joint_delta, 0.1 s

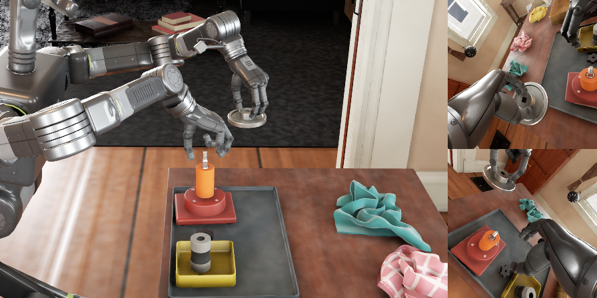R joints 133 44 -108 114 -94 60 -128, 504 -113 213, 1 1 -100, 93 38 1, 56, tips 15 11 124, 24 82 126, 6 82 125, -10 41 66, -21 38 59. L joints 99 28 -61 83 77 -83 12, 598 84 239, 0 0 -100, -77 64 0, 32, tips 16 -23 124, 23 -70 125, 7 -70 125, -10 -43 56, -22 -41 51. Torso joints 190. Base. Camera 591 -1507 945, -3 89 -46, 100 4 2

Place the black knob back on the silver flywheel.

R467587476505517449341499t500500500i500500500m500500500r500500500l500501501 L503469490572478485601485t503468489i498517495m500515494r500501500l500500500 B500500500
